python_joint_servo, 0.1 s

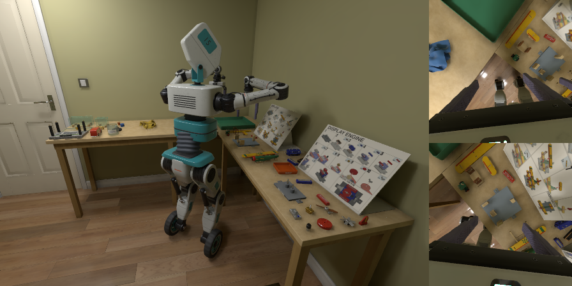R joints 111 56 -92 119 -72 97 -116, 376 -228 218, 0 0 -100, 0 -100 0, 128. L joints 114 22 -89 90 -68 100 -110, 436 68 284, 0 0 -100, 0 -100 0, 128. Torso joints 340. Base. Camera -987 -758 563, 80 47 -36, 51 -86 2
right.servo_j([1.933, 0.975, -1.607, 2.073, -1.264, 1.700, -2.027])
right.gripper.move(0.128)
left.servo_j([1.986, 0.382, -1.547, 1.574, -1.180, 1.745, -1.911])
left.gripper.move(0.128)
torso.move(0.340)
base.move(0.000, 0.000, 0.000)

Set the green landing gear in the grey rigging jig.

right.servo_j([1.933, 0.973, -1.607, 2.073, -1.264, 1.701, -2.025])
left.servo_j([1.986, 0.385, -1.547, 1.578, -1.181, 1.742, -1.910])
base.move(0.000, 0.000, -0.119)
